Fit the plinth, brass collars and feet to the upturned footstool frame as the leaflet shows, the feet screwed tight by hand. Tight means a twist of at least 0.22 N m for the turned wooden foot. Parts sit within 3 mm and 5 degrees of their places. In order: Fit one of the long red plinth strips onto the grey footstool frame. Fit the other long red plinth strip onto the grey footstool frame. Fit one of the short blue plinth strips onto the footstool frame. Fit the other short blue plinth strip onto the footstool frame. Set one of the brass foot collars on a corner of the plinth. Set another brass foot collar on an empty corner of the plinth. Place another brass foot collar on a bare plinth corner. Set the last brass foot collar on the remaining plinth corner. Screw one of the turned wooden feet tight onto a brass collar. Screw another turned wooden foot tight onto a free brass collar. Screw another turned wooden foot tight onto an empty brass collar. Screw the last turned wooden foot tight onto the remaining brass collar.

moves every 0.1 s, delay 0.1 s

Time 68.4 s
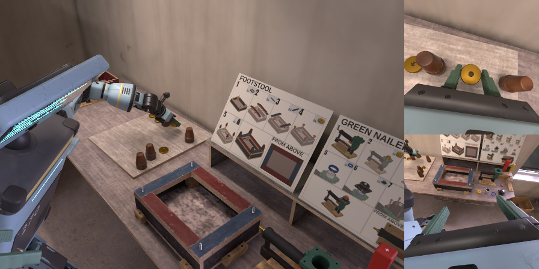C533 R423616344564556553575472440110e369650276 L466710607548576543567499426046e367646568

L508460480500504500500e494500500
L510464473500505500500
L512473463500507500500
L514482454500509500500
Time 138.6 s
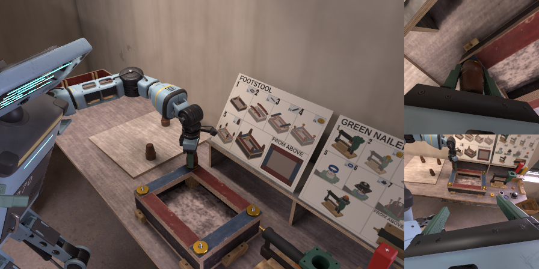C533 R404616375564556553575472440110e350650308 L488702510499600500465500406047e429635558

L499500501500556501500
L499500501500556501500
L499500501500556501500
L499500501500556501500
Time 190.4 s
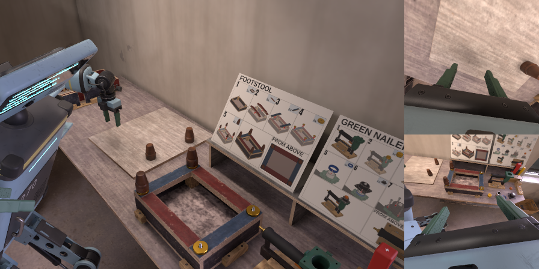C533 R414616368564556552574471440110e360650301 L398699579500600499581499441064e322639580

B552470499
B555469499
B555469499
B553470499
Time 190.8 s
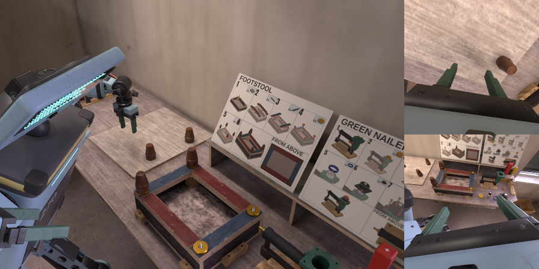C533 R436616352564556552574472439110e382650286 L421699564500600499581500441064e344639565

B548473499
B540478500
B531483500
B520489500
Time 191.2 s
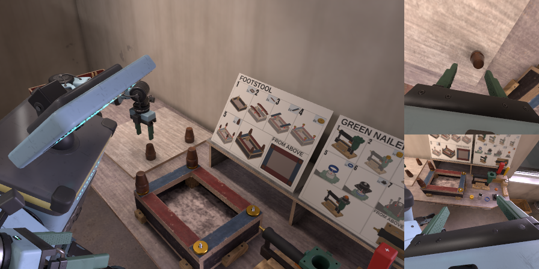C533 R453617340564556552574472439110e399650274 L438699552499600499581500441064e361639553

B508495500
hold
hold
hold
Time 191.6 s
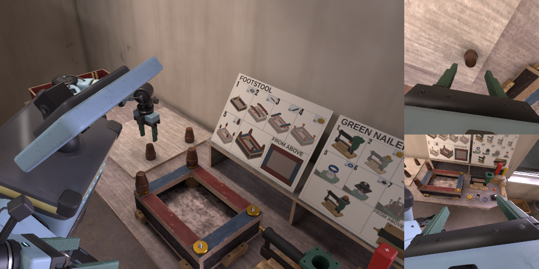C533 R454616340564556552574472439110e401650273 L439699551500600499581500441064e363639552

hold
hold
hold
hold
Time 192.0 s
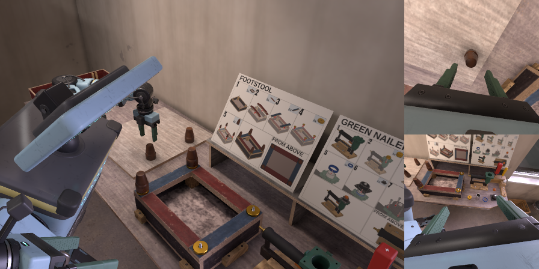C533 R454616339564556552574472439110e401650273 L439699550500600499581500441064e363639552

L500510501
L500521502
L500528502
L499529502e503505502
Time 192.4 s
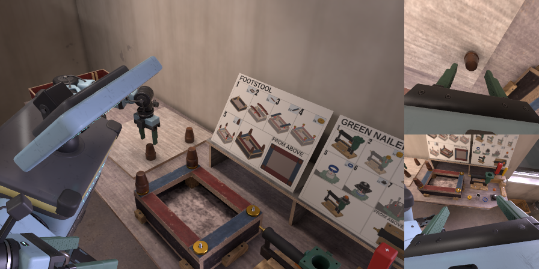C533 R455616339564556552574472439110e401650273 L440706551499600499581500441064e364639552

L499528501e504507502
L500525500e503505502
L500523500e506504503
L500522500e505503503
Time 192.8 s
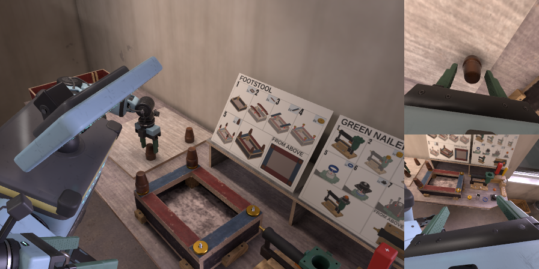C533 R454616339564556552574472439110e400650273 L439718551500600499581500441064e366642553

L500521500e505504503
L500518500
L500510500
L500504500
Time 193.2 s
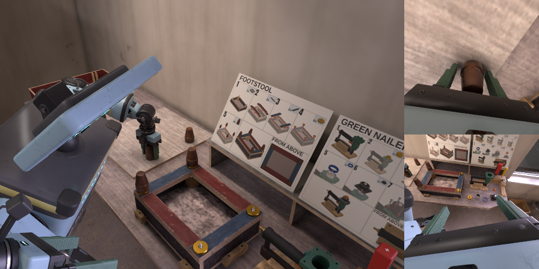C533 R455616339564556552574472439110e401650273 L439725551500600499581499441064e368643554

hold
L500500500500500500473
hold
hold
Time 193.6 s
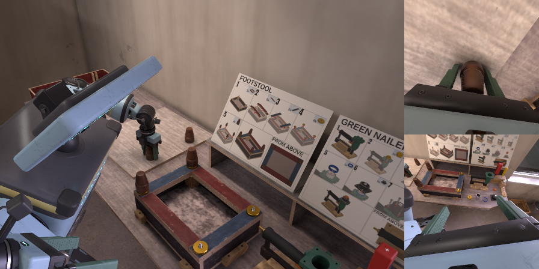C533 R455616339564556552574472439110e401650273 L440725551500600499581499441048e368643555

hold
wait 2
L502489497500499500500
L505477494500498500500
L508467492500498500500e501496500
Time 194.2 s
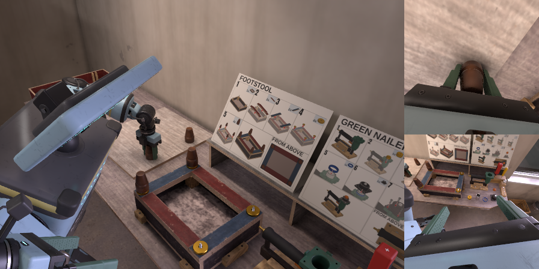C533 R455616340564556552574472439110e401650273 L440722550500600499581499442047e367642554

L510461490500498500500e500499500
L511457489500498500500e504498502
L511457488500497500500e508499504
L513459485500496500500e513499507
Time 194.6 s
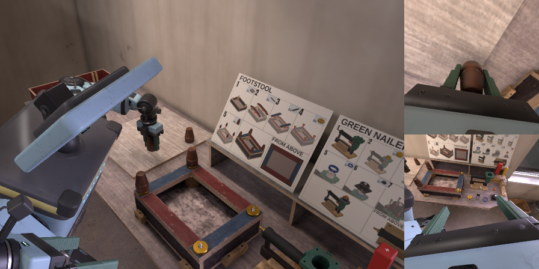C533 R454616339564556552574472439110e401650273 L444705546500600499583500444047e368641555

L516463481499496500500e519498509
L521470472499495500500e528500514
L524478464499493501500
L529487458500492500500
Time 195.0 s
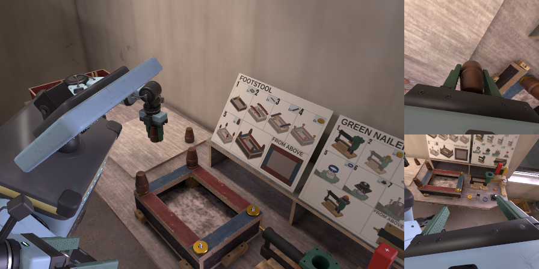C533 R454616339564556552574472439110e401650273 L451690536500600499587499451047e380641560

L530497455500491500500
L530499453499491500500
L529499452499491500500
L530500453499491500500
